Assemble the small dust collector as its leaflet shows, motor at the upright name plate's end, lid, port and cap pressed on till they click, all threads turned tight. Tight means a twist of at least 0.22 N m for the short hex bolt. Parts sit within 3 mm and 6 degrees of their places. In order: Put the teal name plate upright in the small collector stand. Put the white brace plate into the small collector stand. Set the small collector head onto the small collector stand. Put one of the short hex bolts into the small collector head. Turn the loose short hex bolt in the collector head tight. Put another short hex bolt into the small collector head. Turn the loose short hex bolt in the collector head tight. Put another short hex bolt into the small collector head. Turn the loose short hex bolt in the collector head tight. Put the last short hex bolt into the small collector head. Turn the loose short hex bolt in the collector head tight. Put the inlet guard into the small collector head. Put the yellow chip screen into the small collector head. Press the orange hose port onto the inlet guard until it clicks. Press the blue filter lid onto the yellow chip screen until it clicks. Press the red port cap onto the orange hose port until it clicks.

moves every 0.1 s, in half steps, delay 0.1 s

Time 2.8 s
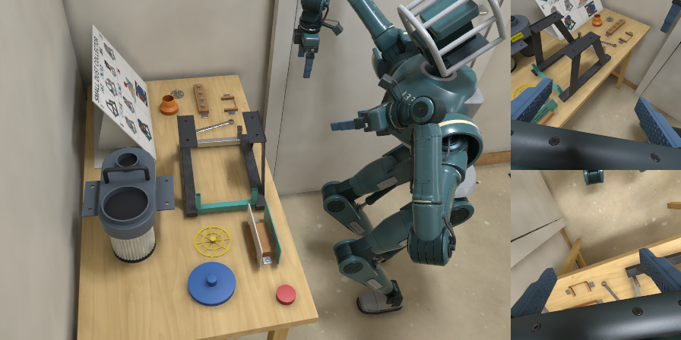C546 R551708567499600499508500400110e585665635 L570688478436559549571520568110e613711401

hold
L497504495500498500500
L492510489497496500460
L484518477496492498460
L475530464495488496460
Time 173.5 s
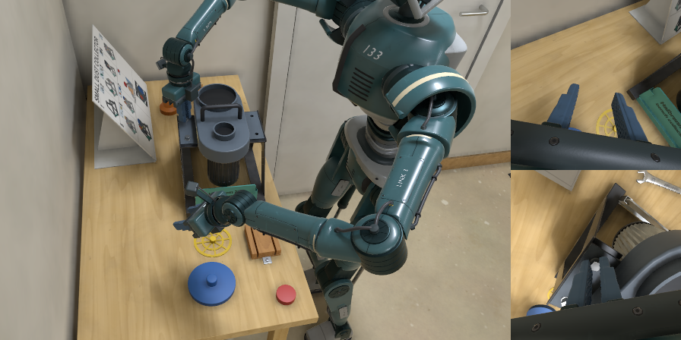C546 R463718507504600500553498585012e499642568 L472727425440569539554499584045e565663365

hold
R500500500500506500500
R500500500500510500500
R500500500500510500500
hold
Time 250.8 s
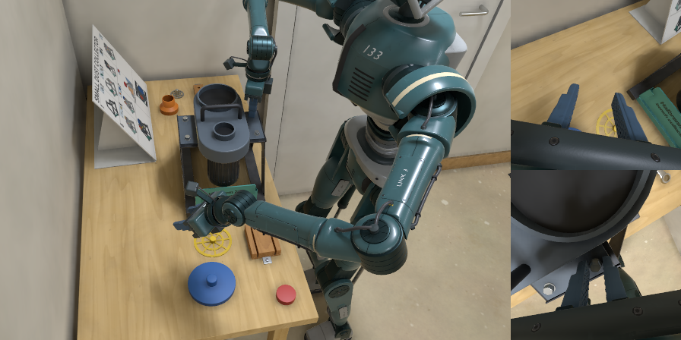C546 R511718516495600499513502599019e512653591 L472727425440569539554499584045e565663365

R500500500503394500500
R500500500503396500500
R500500500503392500500e498486497
R500500500504394502500
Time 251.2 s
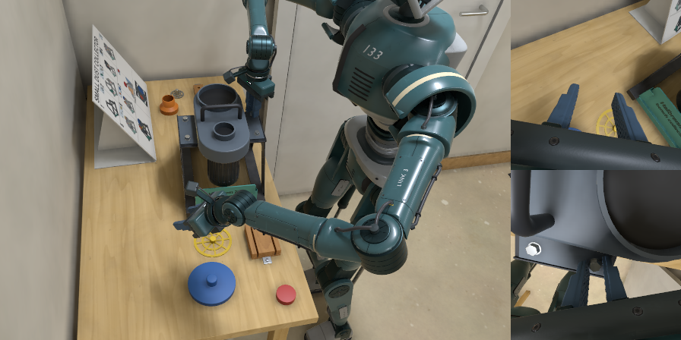C546 R511718516496600499430498571019e512651591 L472727425440569539554499584045e565663365

R500500500504394502500
R500500500504394499500
R500500500504394499500e495484493
R500500500503394500500
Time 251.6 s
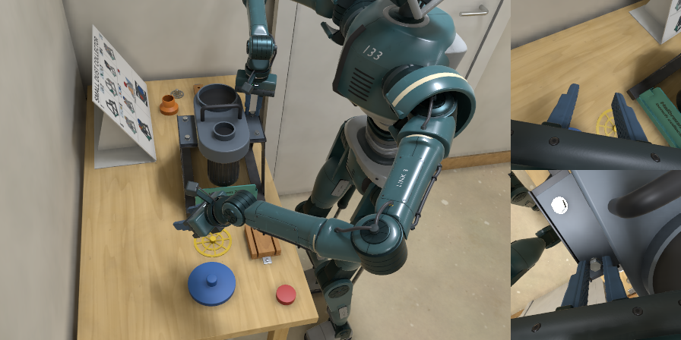C546 R511718516496600499400496498019e511648591 L472727425440569539554499584045e565663365

R500500500504394502500
R500500500504394502500
R500498500504394499500
R500500500504394499500e495488496
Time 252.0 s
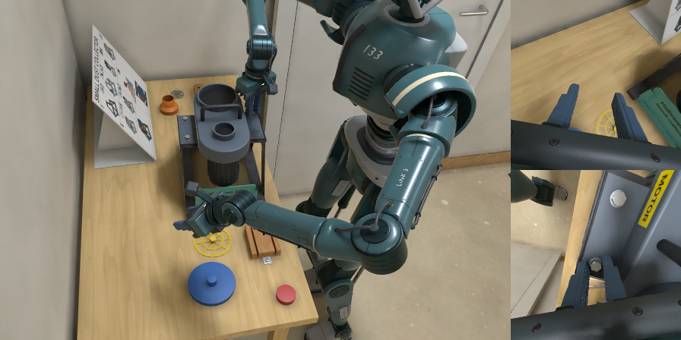C546 R511718516495600499425496434019e511646590 L472727425440569539554499584045e565663365

R500500500503396500500
R500500500504396502500
R501500502506394501500e497486495
R500500500504392499500
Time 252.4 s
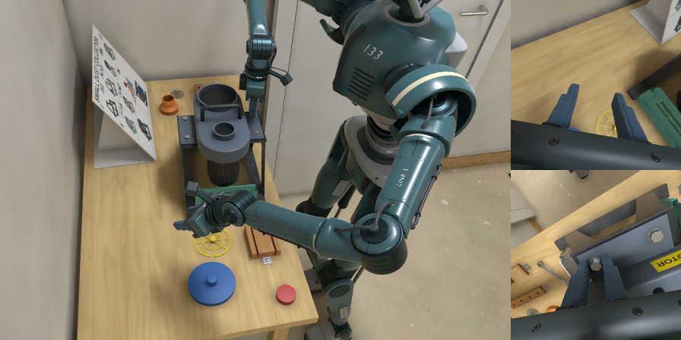C546 R511718516495600499505499400019e510644590 L472727425440569539554499584045e565663365

R499500498504394499500
R500500500503398500500
R500500500503416500500e498486497
R500500500503440500490
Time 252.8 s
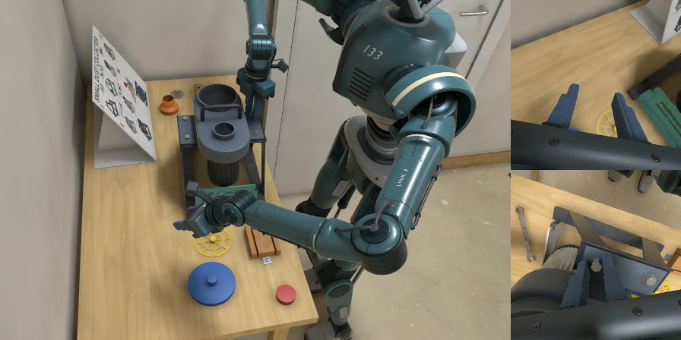C546 R511718516496600499569502427019e510642589 L472727425440569539554499584045e565663365

R500500500501468502500
hold
hold
hold
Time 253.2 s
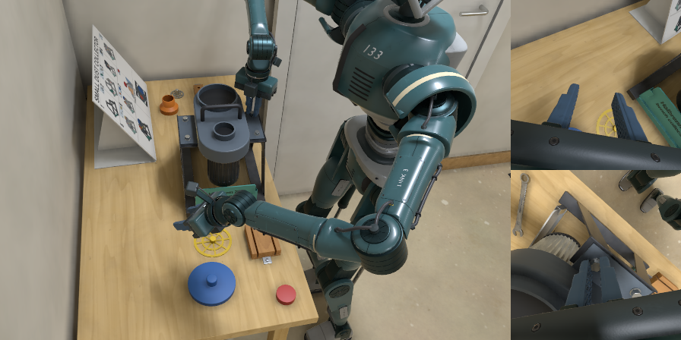C546 R511718516495600499591504458012e510640588 L472727425440569539554499584045e565663365

R498500501500500500496
R498500501500504500500
R498500501500522500500
R498500501500546500500
R498500501497574500500
R498500501497596500500
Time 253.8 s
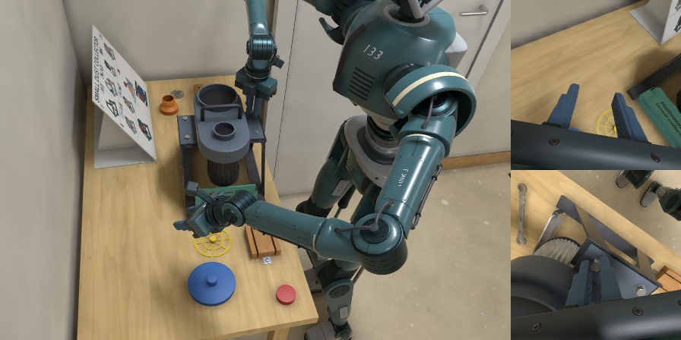C546 R511718516496600499585503448012e510641588 L472727425440569539554499584045e565663365

R498500501497606500500e501510502
R498500501496608501500
R498500501496606501500
R498500501494608499500e504508502
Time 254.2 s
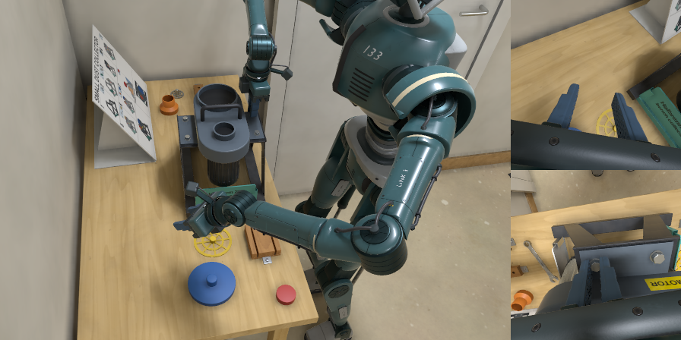C546 R511718516496600499521500402012e510643589 L472728425440569539554499584045e565663365

R498500501494608499500
R498500501496606501500
R498500501497606500500
R498500501497608500500e501504504
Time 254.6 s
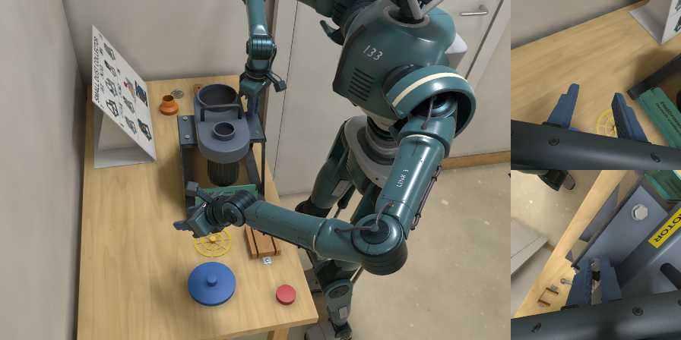C546 R511718516496600499444497417012e511645590 L472727425440569539554499584045e565663365

R498500501496606501500
R498500501496606501500
R498500501496608501500
R498500501496606501500
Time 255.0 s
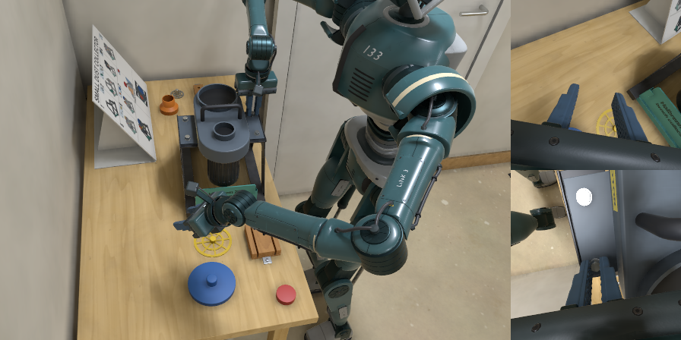C546 R511718516496600499401496484012e511648590 L472727425440569539554499584045e565663365

R498500501496606501500e503508500
R498500501497606500500
R498500501497608500500
R498500501496606501500e503508500
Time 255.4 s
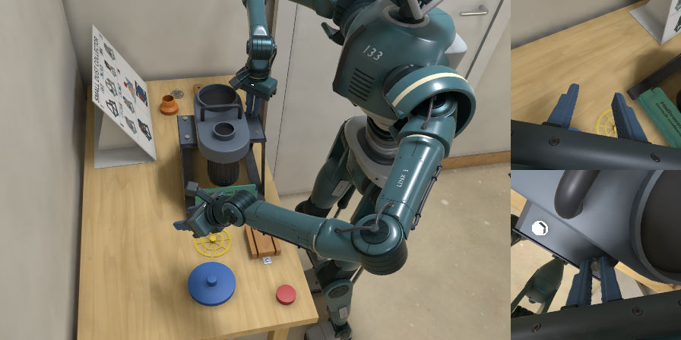C546 R511718516496600499414497551012e511650591 L472727425440569539554499584045e565663365

R498500501496606501500
R498500501497606500500
R498500501497606500500
R498500501496606501500e503508500
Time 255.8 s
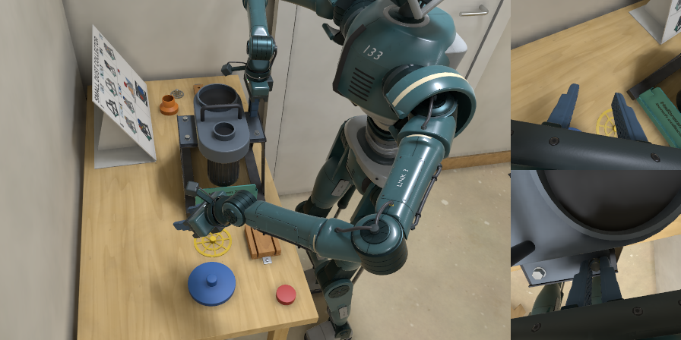C546 R511718516496600499488501599012e512652591 L472727425440569539554499584045e565663365

R498500501496606501500
R498500501496602501500
R498500501497584500500
R498500501497560500510e501500502
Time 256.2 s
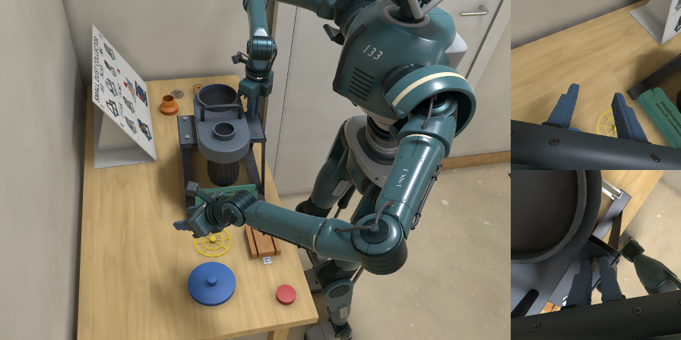C546 R511718516496600499562504578012e513655592 L472727425440569539554499584045e565663365

R498500501497534500507
hold
hold
hold
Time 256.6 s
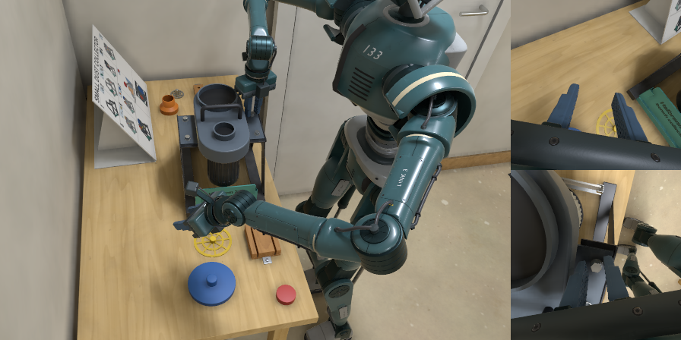C546 R510718516496600499582504557022e513655592 L472727426440569539554499584045e565663365

hold
hold
hold
hold
R500500500503478500500
